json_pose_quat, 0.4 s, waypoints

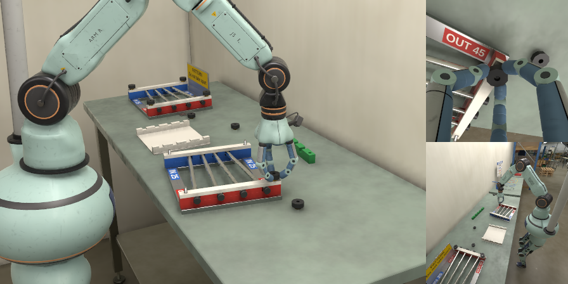R 466 -234 68, 0 -1 -100, -23 -97 1, 23, tips 0 -19 145, 20 5 145, -13 13 145. Base. Camera -149 -1251 623, 38 85 -37, 91 -42 -4
{"arm": {"position": [0.466, -0.234, 0.068], "rotation": [0.004, 0.993, -0.118, 0.001], "gripper": 0.023, "thumb": [0.000, -0.019, 0.145], "index": [0.020, 0.005, 0.145], "middle": [-0.013, 0.013, 0.145]}, "base": [0.000, 0.000, 0.000]}

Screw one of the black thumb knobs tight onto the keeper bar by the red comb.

{"arm": {"position": [0.465, -0.233, 0.069], "rotation": [0.003, 0.877, -0.480, 0.004], "gripper": 0.008, "thumb": [0.000, -0.008, 0.140], "index": [-0.004, 0.007, 0.136], "middle": [-0.004, -0.007, 0.136]}}
